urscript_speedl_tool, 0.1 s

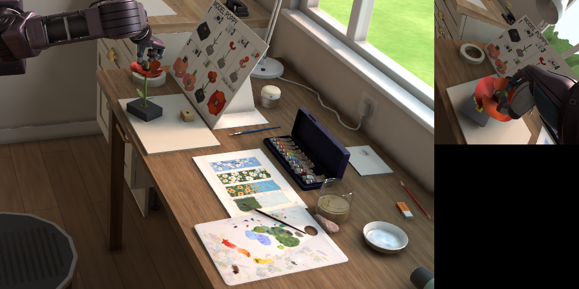R -123 817 1796, -2 100 6, 63 -3 78, 6, tips 16 25 91, 16 50 92, 6 38 53, -9 36 47, -18 35 43. Base. Camera 992, 5 51 86, 100 -10 0

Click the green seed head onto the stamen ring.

speedl(in_tool([0.000, 0.000, 0.007, 0.00, 0.00, 0.00]), a=5)
rq_move(236)
set_thumb([0.000, -0.030, 0.010])
set_index([-0.003, 0.030, 0.010])
set_middle([0.000, 0.000, 0.000])
set_ring([0.000, 0.000, 0.000])
set_little([0.000, 0.000, 0.000])
set_base([0.000, 0.000, 0.00])
